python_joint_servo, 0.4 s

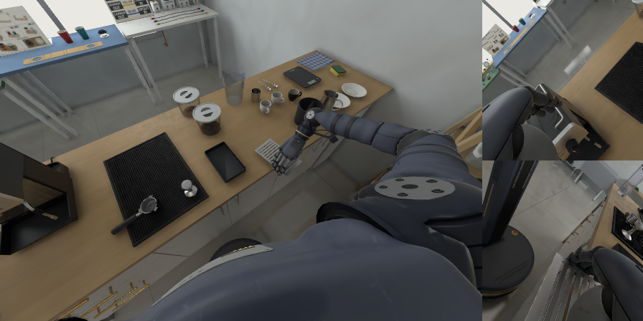R joints 37 66 -60 84 115 -80 -108, 380 -353 26, -7 8 -99, -38 92 10, 96, tips 16 -14 122, 21 110 122, 4 104 126, -13 108 121, -28 102 104. L joints -14 77 53 117 84 -95 16, 399 467 392, 0 0 -100, -100 0 0, 96, tips 15 12 123, 21 -106 124, 4 -106 125, -13 -107 122, -28 -104 102. Torso joints 843. Base. Head -21 58. Camera 114 -26 641, 50 -20 -84, -37 -93 0
right.servo_j([0.642, 1.151, -1.050, 1.467, 2.003, -1.398, -1.887])
right.gripper.move(0.096)
right.move_thumb(0.016, -0.014, 0.122)
right.move_index(0.021, 0.110, 0.122)
right.move_middle(0.004, 0.104, 0.126)
right.move_ring(-0.013, 0.108, 0.121)
right.move_little(-0.028, 0.102, 0.104)
left.servo_j([-0.239, 1.350, 0.925, 2.036, 1.459, -1.659, 0.286])
left.gripper.move(0.096)
left.move_thumb(0.015, 0.012, 0.123)
left.move_index(0.021, -0.106, 0.124)
left.move_middle(0.004, -0.106, 0.125)
left.move_ring(-0.013, -0.107, 0.122)
left.move_little(-0.028, -0.104, 0.102)
torso.move(0.843)
base.move(0.000, 0.000, 0.000)
head.move(-0.375, 1.005)

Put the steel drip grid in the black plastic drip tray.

right.servo_j([0.725, 1.100, -1.027, 1.423, 1.990, -1.478, -1.830])
right.gripper.move(0.090)
right.move_thumb(0.013, -0.003, 0.124)
right.move_index(0.021, 0.102, 0.124)
right.move_middle(0.004, 0.097, 0.126)
right.move_ring(-0.012, 0.105, 0.122)
right.move_little(-0.028, 0.102, 0.103)
left.servo_j([-0.238, 1.348, 0.926, 2.037, 1.459, -1.660, 0.285])
